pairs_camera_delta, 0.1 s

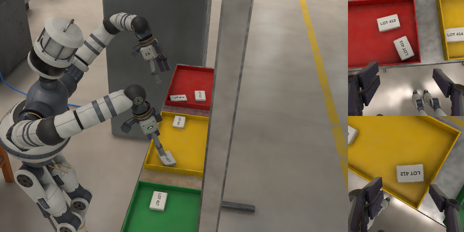R -57 93 1380, 27 68 69, 34 60 -72, 84. L -51 -172 1685, 36 81 47, -24 57 -79, 95. Camera 1972, 4 -81 -59

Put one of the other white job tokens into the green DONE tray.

R: position x=+25 y=+9 z=+7 rotation rx=+0.0 ry=-0.1 rz=-4.3 | L: position x=+0 y=-1 z=+0 rotation rx=+0.0 ry=-0.1 rz=+0.2
